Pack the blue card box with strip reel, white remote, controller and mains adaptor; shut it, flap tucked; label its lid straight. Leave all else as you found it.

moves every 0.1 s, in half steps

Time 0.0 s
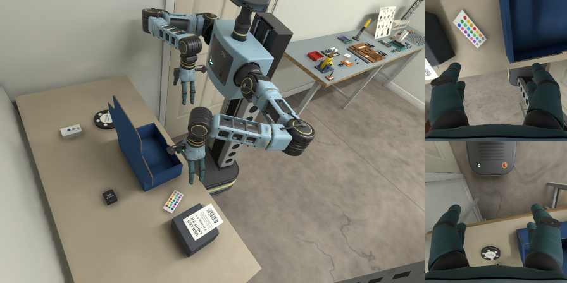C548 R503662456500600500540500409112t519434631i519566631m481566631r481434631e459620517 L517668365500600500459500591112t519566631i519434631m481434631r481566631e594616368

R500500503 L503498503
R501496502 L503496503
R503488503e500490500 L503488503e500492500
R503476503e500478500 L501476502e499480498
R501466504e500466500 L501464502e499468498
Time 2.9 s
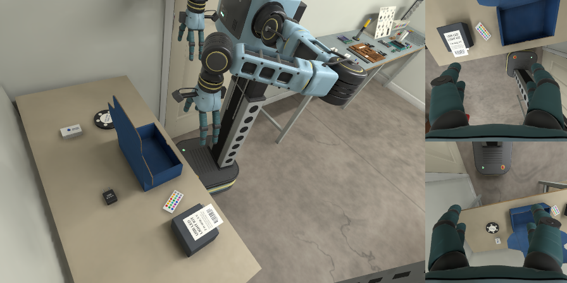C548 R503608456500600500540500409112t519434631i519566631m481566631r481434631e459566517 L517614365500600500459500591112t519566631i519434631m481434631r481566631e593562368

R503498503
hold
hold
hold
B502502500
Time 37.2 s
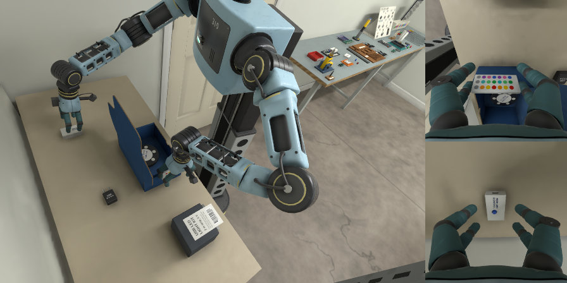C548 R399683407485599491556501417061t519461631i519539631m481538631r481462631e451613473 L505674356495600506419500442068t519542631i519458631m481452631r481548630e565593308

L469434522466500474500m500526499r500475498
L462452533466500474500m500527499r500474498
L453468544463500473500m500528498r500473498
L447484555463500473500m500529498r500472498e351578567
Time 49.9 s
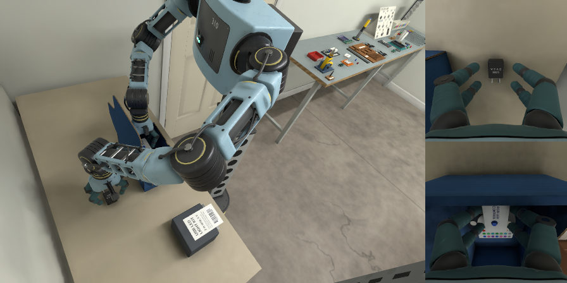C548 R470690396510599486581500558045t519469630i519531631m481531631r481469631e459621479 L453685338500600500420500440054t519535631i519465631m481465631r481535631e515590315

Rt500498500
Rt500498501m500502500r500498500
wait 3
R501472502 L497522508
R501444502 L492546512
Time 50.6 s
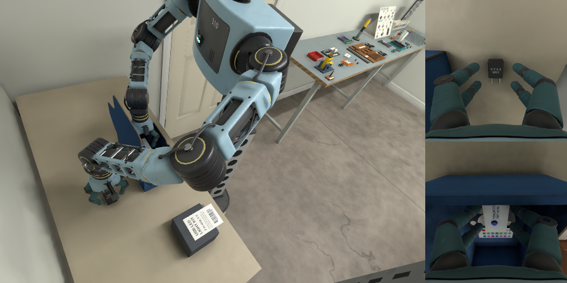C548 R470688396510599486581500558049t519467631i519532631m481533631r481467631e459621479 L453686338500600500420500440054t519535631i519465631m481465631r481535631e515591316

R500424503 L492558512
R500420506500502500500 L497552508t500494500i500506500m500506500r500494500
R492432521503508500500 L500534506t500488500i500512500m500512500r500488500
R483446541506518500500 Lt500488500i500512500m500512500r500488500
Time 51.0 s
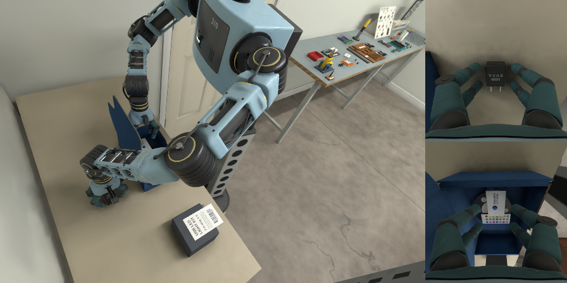C548 R470676396509599486582501558049t519467631i519532631m481533631r481467631e456618481 L452695340500600501420501440049t519532631i519467631m481467631r481533631e512597320

R465456573510532499500 L501502502t500488500i500512500m500512500r500488500
R449464600514544501500 Lt500498499i500504499m500504499r500496499
R431480616515556502500 Lt500495498i500509497m500508497r500492497
R421496620517564504500 Lt500491497i500515495m500515495r500486495
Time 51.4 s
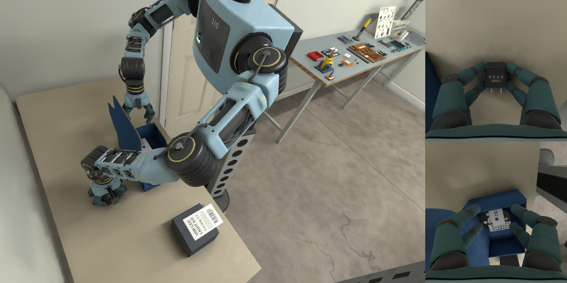C548 R462668412506599490594498535049t519467631i519532631m481533631r481467631e454613494 L452696340500600500420500440033t519524631i519475631m481476631r481524631e512597321

R422514611517564504500 Lt500490497i500516495m500516495r500485495
R427522596515558505500 Lm500515495
R443522574512544505500
R458514555508530506500
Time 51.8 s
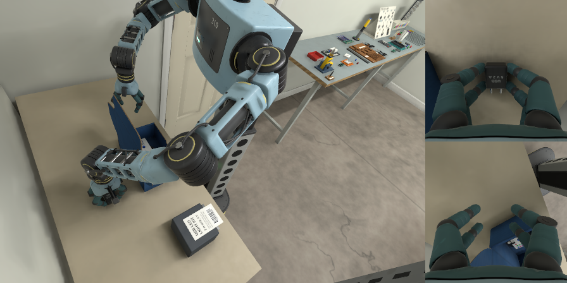C548 R448671430501600498600499500049t519467631i519532631m481533631r481467631e456609507 L452696340500600500420500440031t519523631i519476631m481477631r481524631e512597321

R477508531
R492502515503506503500
hold
hold
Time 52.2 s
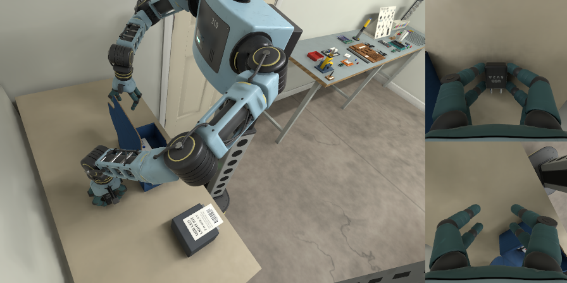C548 R445672435499600500600501493049t519467631i519532631m481533631r481467631e456607510 L452696340500600500420500440031t519523631i519476631m481477631r481524631e512597321

hold
L503476500
L504454499500496500500
L518448484500482500500
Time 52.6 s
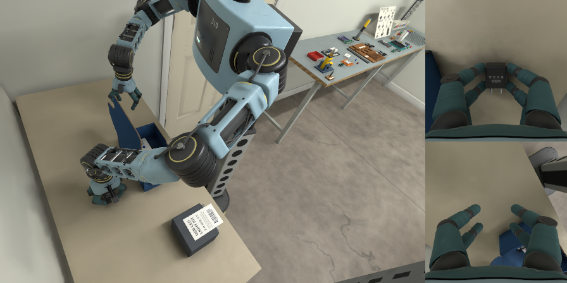C548 R445672435499600500600501493049t519467631i519532631m481533631r481467631e456607510 L452694340500600500420500440031t519523631i519476631m481477631r481524631e513595319

L538456467500464500500
L566464442500440500500e563468450
L591464428500422500500
L607466428502412499500
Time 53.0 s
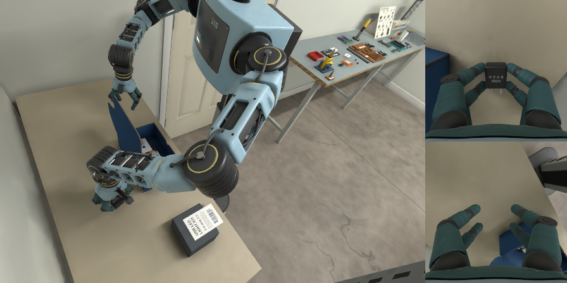C548 R445672435500600500600500493049t519467631i519532631m481533631r481467631e456608510 L462685331499600500444499417031t519523631i519476631m481477631r481524631e524589310

L612466434502408499500
R501500502 L612468449502404499500
L610470465500404497500
L605472483500404497500
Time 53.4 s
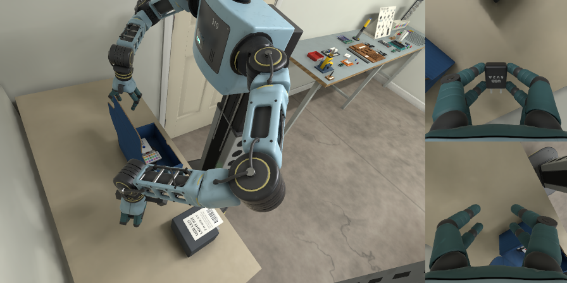C548 R446672434499600500600501493049t519467631i519532631m481533631r481467631e456608510 L481679321499600500499500400031t519523631i519476631m481477631r481524631e544583303

L601472500500404497500
L594472516502404499500
L586474534502404499500
L572476551502404499500
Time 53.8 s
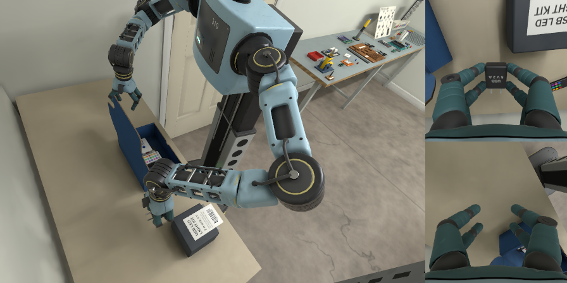C548 R446672434499600500600501493049t519467631i519532631m481533631r481467631e456608510 L498674322499600500555500417031t519523631i519476631m481477631r481524631e560578303

L558480566502404499500
L541482581502404499500
L525486592502404499500
L505488600502404499500e460522497
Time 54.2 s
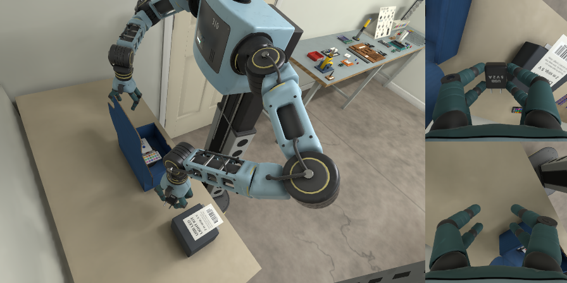C548 R446672434499600500600501493049t519467631i519532631m481533631r481467631e456608510 L506671335500600500593500462031t519523631i519476631m481477631r481524631e565578303

L486492605502404499500e435534496
L466496610500404500500e409550500
L449502611500406500500e392564510
L430504609500412500500e378570525
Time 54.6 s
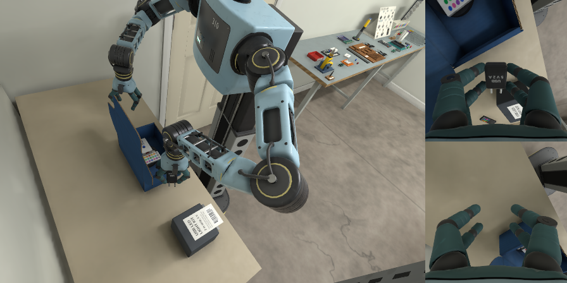C548 R445673434499600500600501493049t519467631i519532631m481533631r481467631e456608509 L501671354500600499598500520031t519523631i519476631m481477631r481524631e550586303

L421506604502420499500e378570537
L426506586501442502500e398556541
L442504564501464502500
L467502535
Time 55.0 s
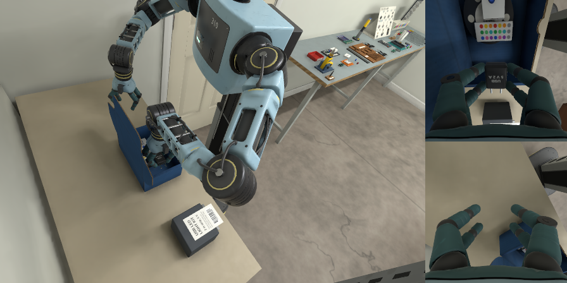C548 R445673435499600500600501493049t519467631i519532631m481533631r481467631e456607509 L488672370501600499583500556031t519523631i519476631m481477631r481524631e531597310

L489500515501494502500
L500500503
hold
hold
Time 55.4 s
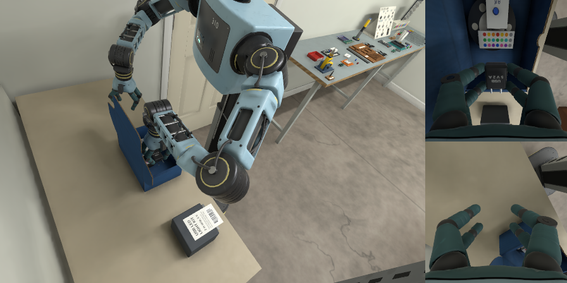C548 R446672435499600500600501493049t519467631i519532631m481533631r481467631e456607510 L487672372500600500581500558031t519523631i519476631m481477631r481524631e529598312

L502522499
L500548497
L502572499
L502580499
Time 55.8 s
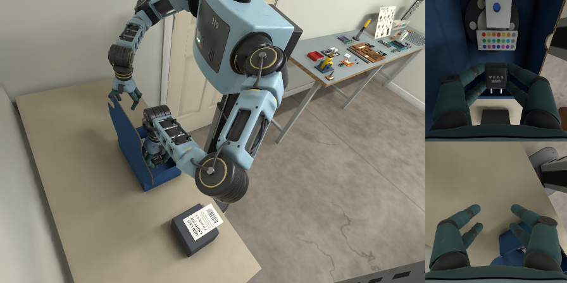C548 R445673435499600500600501493049t519467631i519532631m481533631r481467631e456607510 L487679372501600500581499558031t519523631i519476631m481477631r481524631e529600313

L503578500
L503568500
L504552502e493516514
L502538499t500493498i500512496m500511497r500489497
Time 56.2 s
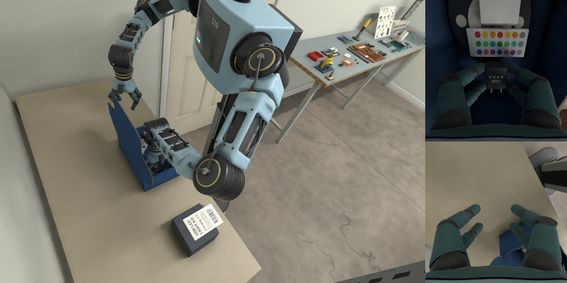C548 R445673435499600500600501493049t519467631i519532631m481533631r481467631e456607510 L487691372501600500581500558031t519523631i519476631m481477631r481524631e529605316

L500522500t500498499i500504499m500504499r500496499
Lt500501500i500499500m500499500r500501500
Lt500503500i500497500m500497500r500503500
L503498500t500505500i500495500m500495500r500505500
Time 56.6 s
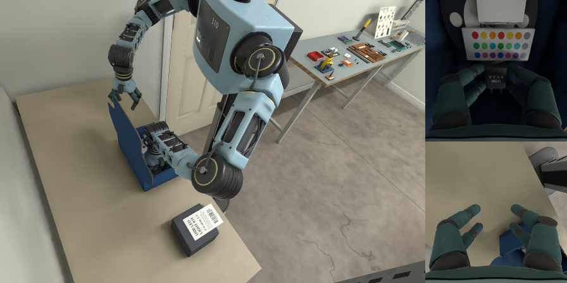C548 R445673435499600500600501493049t519467631i519532631m481533631r481467631e456607510 L486695372500600500581500558035t519525631i519474631m481475631r481525631e528606317

Lt500507500i500494500m500494500r500506500
Lt500505500
hold
Li500499500
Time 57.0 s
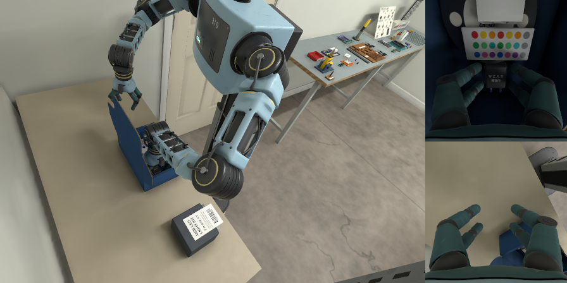C548 R445673435499600500600501493049t519467631i519532631m481533631r481467631e456607510 L487695372500600500581500558046t519531631i519469631m481469631r481531631e528606317

hold
hold
L501474502
L501446502
L501416502
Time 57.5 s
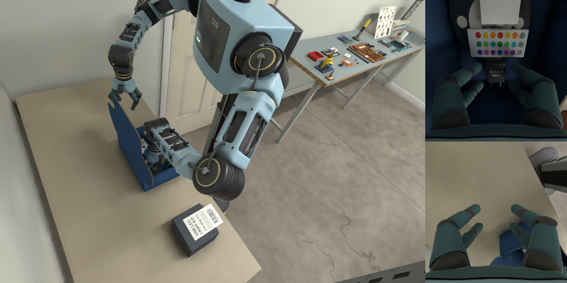C548 R445673435499600500600501493049t519467631i519532631m481533631r481467631e456607510 L486689372500600500581500558046t519531631i519469631m481469631r481531631e529605316

L503404500i500501500m500501500r500499500
L500410503t500496500i500506499m500506499r500494499
L498428513i500504500m500504500r500496500e486476491
L489442536t500498500i500504500m500504500r500496500
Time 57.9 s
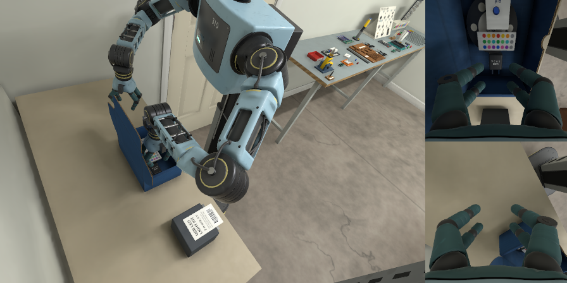C548 R446673435499600500600501493049t519467631i519532631m481533631r481467631e456607510 L486674373500600500581500558039t519528631i519473631m481473630r481527630e529599312

L477446562t500494499i500509499m500509499r500491499
L469448586t500496501i500504501m500504501r500496501
L465452600t500496501i500504501m500504501r500496501
L471462589t500496501
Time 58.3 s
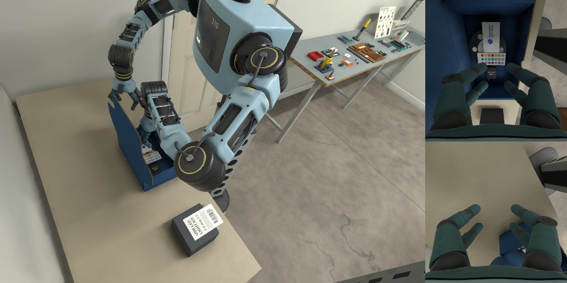C548 R445673435499600500600501493049t519467631i519532631m481533631r481467631e456608510 L481665388500600500581500558030t519524631i519478631m481478631r481522631e518601319

L480472568t500497499i500506499m500505499r500494499e443506547
L490484538t500499500i500501500m500501500r500499500
Lt500499500
hold
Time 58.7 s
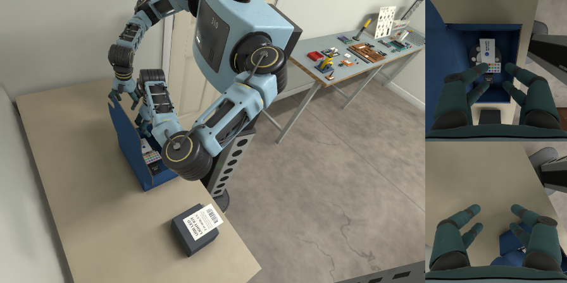C548 R445673435499600500600501493049t519467631i519532631m481533631r481467631e456608510 L478663395500600500581500558026t519522631i519480631m481480631r481520631e510602325

hold
hold
R500498500500502500500
R477498504501512502500
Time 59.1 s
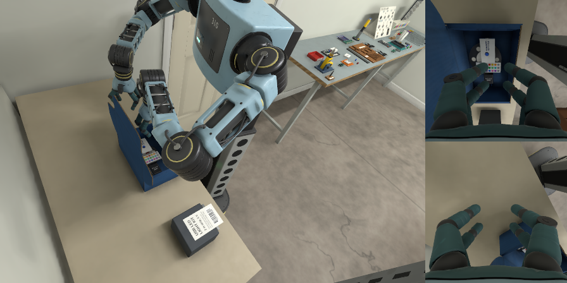C548 R445672435499600500600501492049t519467631i519532631m481533631r481467631e456608510 L479663395500600500581500558026t519521631i519479631m481479631r481521631e510602325

R422494518501540504500e498498501
R351486543499578508500e497492505
R295474576495610510500e495486510
R275460604492628509500e492480512
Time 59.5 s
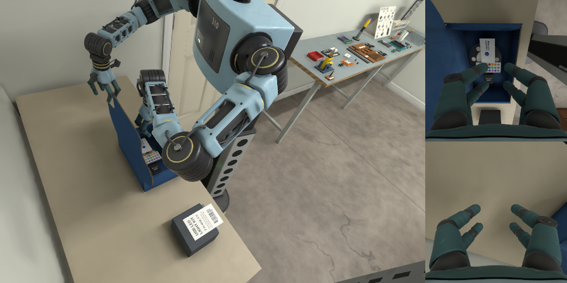C548 R418670444496600501584504446049t519467631i519532631m481533631r481467631e456606510 L479663395500600500581500558026t519521631i519479631m481479631r481521631e510602325

R298452618487626506500e492480512
R350454605487602506500e495484510
R415468569491564505500
R465484533
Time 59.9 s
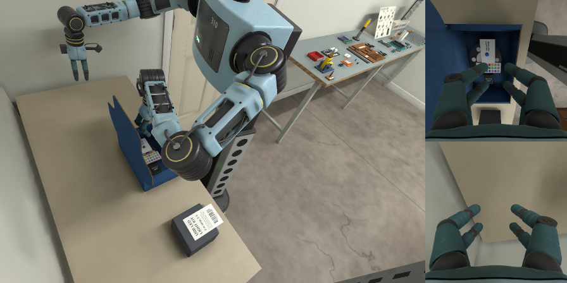C548 R393663461493600497542500409049t519467631i519532631m481533631r481467631e455603512 L478663395500600500581500558026t519521631i519479631m481479631r481521631e510602325

hold
R500496500500502503500
R502498499
hold
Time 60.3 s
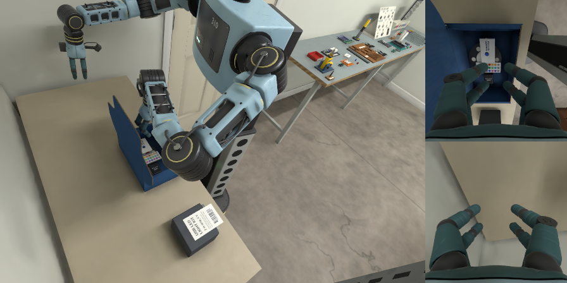C548 R392663461492600497540500408049t519467631i519532631m481533631r481467631e455603513 L478663395500600500581500558026t519521631i519479631m481479631r481521631e510602325

B498499503
B491497513
B482493528
L507498502 B472488544
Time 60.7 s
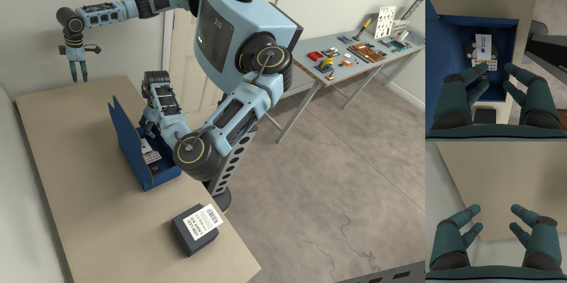C548 R394663456493600496545500411049t519467631i519532631m481533631r481467631e455603512 L484663395500600500578499563026t519521631i519479631m481479631r481521631e518602327

B464485556
B459482564
B457481568
B456480570
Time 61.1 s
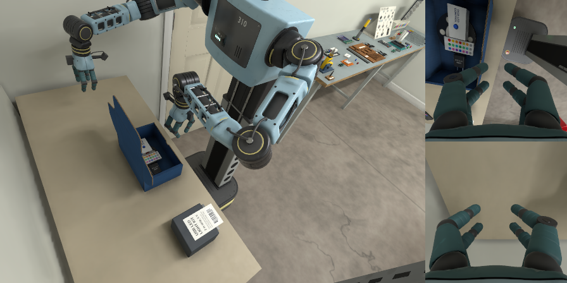C548 R406663442493600495562500421049t519467631i519532631m481533631r481467631e453603508 L506663400500600500564500577026t519521631i519479631m481479631r481521631e550602338

B458481567
B462483560
B469487549
B477491536
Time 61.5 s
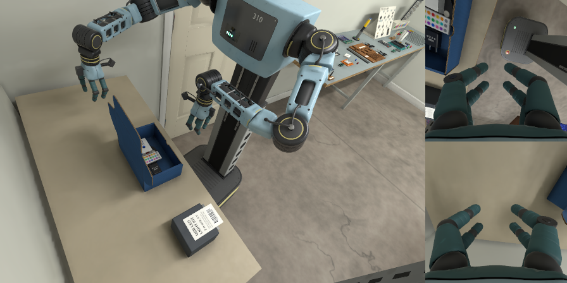C548 R416663432494600494573500432049t519467631i519532631m481533631r481467631e452603504 L522663406500600500551500586026t519521631i519479631m481479631r481521631e578602355

B486495521
hold
hold
hold
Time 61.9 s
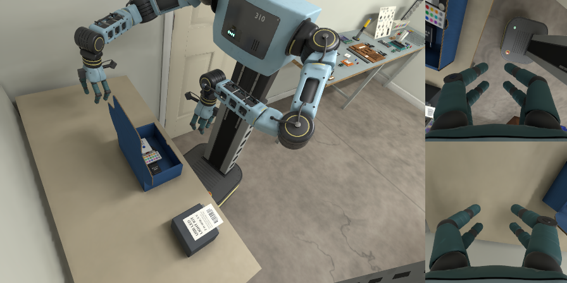C548 R418663430494600494576500435049t519467631i519532631m481533631r481467631e452603503 L525663407500600500548500588026t519521631i519479631m481479631r481521631e584602359

hold
hold
R511482501490482495500t500503500i500498500m500497500r500503500 L497488484501522502500
R516470494482462489500i500496500m500495500r500505500 L486480459503544503500
